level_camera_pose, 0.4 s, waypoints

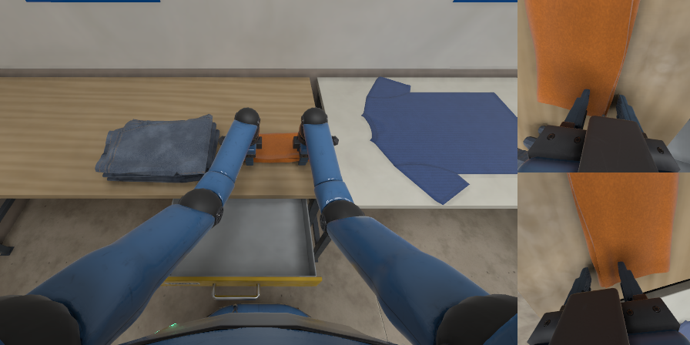R 166 718 583, -1 98 18, 0 -18 98, 51. L -35 720 583, 0 99 17, 0 17 -99, 51. Base. Head 0 55. Camera 1545, 0 82 57, 100 0 0
R542679396499598518500482598051 L491680396500599517500517401051 B500500500 E500500

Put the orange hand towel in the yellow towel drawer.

R542680396500598519500481598051 L491681396500598519500519402051 E501500
